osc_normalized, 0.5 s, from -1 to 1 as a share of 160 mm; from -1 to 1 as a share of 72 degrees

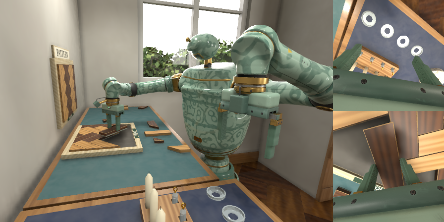R 552 -220 72, 0 0 -100, 41 -91 0, 49. L 482 456 213, -1 0 -100, 0 100 0, 110. Base. Camera 864 680 378, -57 -79 -23, -82 58 3

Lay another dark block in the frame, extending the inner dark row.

[0.026, 0.040, -0.028, 0.001, 0.001, 0.012, 0.30, 0.000, 0.000, 0.000, 0.000, 0.000, 0.000, -1.00, 0.000, 0.000, 0.000]
